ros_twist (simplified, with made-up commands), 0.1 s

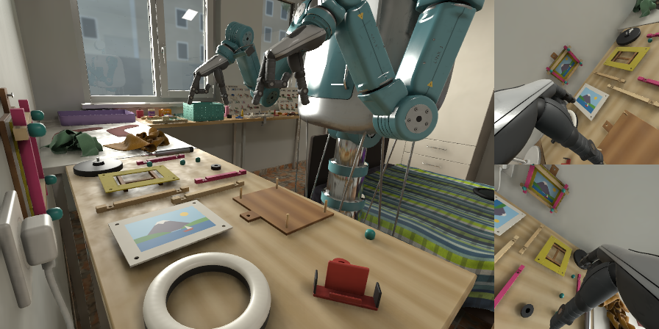R 443 -165 223, 0 0 -100, 100 1 0, 70, tips 15 -12 123, 15 103 124, 6 44 75. L 376 164 250, 0 0 -100, -100 1 0, 70, tips 15 12 123, 15 -102 125, 6 -44 75. Base. Camera 644 628 275, -38 -88 -30, -92 38 4

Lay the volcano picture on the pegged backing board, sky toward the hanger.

right_twist: {linear: {x: 0.002, y: -0.019, z: -0.010}, angular: {x: 0.00, y: 0.00, z: 0.58}}
right_gripper: {position: 0.053}
right_thumb: {thumb_x: 0.000, thumb_y: 0.026, thumb_z: -0.008}
right_index: {index_x: 0.000, index_y: -0.043, index_z: -0.003}
right_middle: {middle_x: 0.000, middle_y: 0.000, middle_z: 0.000}
left_twist: {linear: {x: 0.085, y: 0.017, z: -0.043}, angular: {x: 0.00, y: -0.01, z: -0.57}}
left_gripper: {position: 0.055}
left_thumb: {thumb_x: 0.000, thumb_y: -0.036, thumb_z: 0.002}
left_index: {index_x: 0.000, index_y: 0.037, index_z: -0.005}
left_middle: {middle_x: 0.000, middle_y: 0.000, middle_z: 0.000}
cmd_vel: {linear: {x: 0.000, y: 0.000}, angular: {z: 0.00}}
